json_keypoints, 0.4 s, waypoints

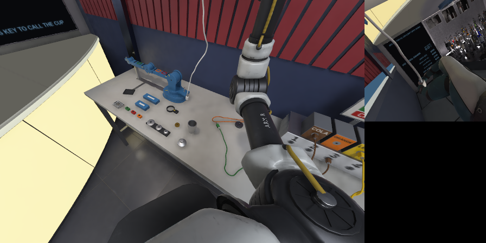R 565 -326 675, 97 -8 22, 14 96 -24, 3, tips 17 33 124, 16 57 125, 7 45 62, -10 43 56, -22 42 51. Base. Head -25 48. Camera 79 -38 600, 58 -28 -76, -42 -91 1
{"arm": {"points": [448.5, -316.3, 647.9, 563.5, -337.4, 677.4, 566.7, -315.0, 671.9], "thumb": [16.9, 32.5, 123.5], "index": [15.9, 57.1, 125.4], "middle": [6.7, 44.8, 62.5], "ring": [-10.0, 43.4, 55.6], "little": [-21.9, 41.9, 51.0]}, "base": [0.0, 0.0, 0.000], "head": [-0.436, 0.838]}

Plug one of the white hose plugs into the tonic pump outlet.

{"arm": {"points": [462.6, -271.5, 692.2, 569.9, -291.4, 742.9, 572.2, -271.5, 741.9], "thumb": [16.4, 49.0, 118.1], "index": [19.4, 39.1, 117.9], "middle": [6.7, 44.6, 63.0], "ring": [-10.1, 43.7, 55.3], "little": [-21.5, 41.9, 51.1]}}
